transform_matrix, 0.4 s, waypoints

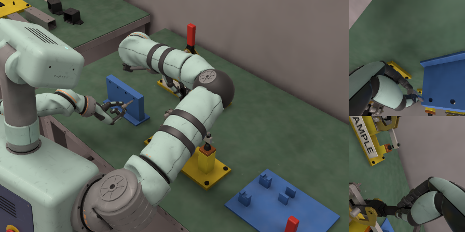R 536 -74 240, -6 -47 -88, 98 -20 3, 2, tips 13 30 104, 19 44 106, 5 44 105. L 521 141 99, 99 -16 -7, 15 63 76, 2, tips 13 -29 104, 14 -51 105, 6 -37 54. Base. Camera -344 -616 1034, 64 41 -65, 55 -84 1
right matrix: 0.188 0.980 -0.063 0.536 0.862 -0.195 -0.468 -0.074 -0.471 0.034 -0.881 0.240; gripper: 0.002; thumb: 0.013 0.030 0.104; index: 0.019 0.044 0.106; middle: 0.005 0.044 0.105
left matrix: 0.080 0.151 0.985 0.521 0.762 0.628 -0.158 0.141 -0.643 0.763 -0.065 0.099; gripper: 0.002; thumb: 0.013 -0.029 0.104; index: 0.014 -0.051 0.105; middle: 0.006 -0.037 0.054
base: 0.000 0.000 0.000

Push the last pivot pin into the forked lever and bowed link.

right matrix: 0.183 0.980 -0.073 0.536 0.859 -0.195 -0.473 -0.074 -0.479 0.023 -0.878 0.241; gripper: 0.000; thumb: 0.019 0.067 0.082; index: 0.015 0.020 0.092; middle: 0.004 0.032 0.097
left matrix: 0.050 0.195 0.979 0.484 0.561 0.806 -0.189 0.063 -0.826 0.559 -0.069 0.130; gripper: 0.000; thumb: 0.014 -0.041 0.100; index: 0.015 -0.041 0.101; middle: 0.005 -0.037 0.053
base: 0.000 -0.001 0.001
